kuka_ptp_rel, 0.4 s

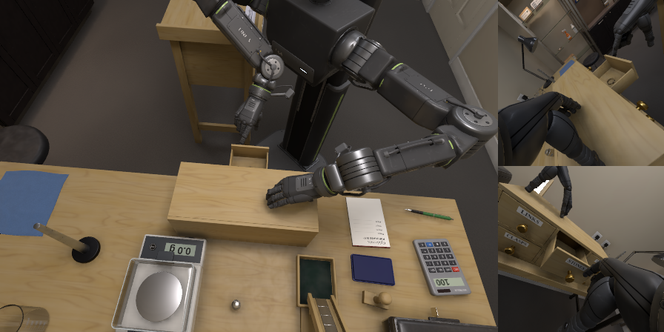R joints 122 0 -115 121 52 -67 118, 411 117 989, 22 9 -97, 91 33 24, 60, tips 13 -10 103, 12 88 104, 5 37 62, -9 34 55, -18 33 50. L joints -47 98 54 106 112 -59 -26, 473 348 1034, 2 -1 -100, -71 71 -3, 81, tips 13 11 103, 18 -89 104, 3 -90 105, -11 -90 102, -24 -88 86. Torso joints 688. Camera 737 478 1646, -34 -37 -86, -76 65 2

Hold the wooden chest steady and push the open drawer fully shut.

R: PTP_REL {A1 -8.05, A2 -1.52, A3 4.50, A4 -10.98, A5 -0.47, A6 -1.52, A7 -10.28}
R: SET_index({index_x 1.1, index_y 0.6, index_z -0.3})
L: PTP_REL {A1 0.09, A2 -0.05, A3 0.04, A4 0.06, A5 -0.04, A6 -0.10, A7 0.07}
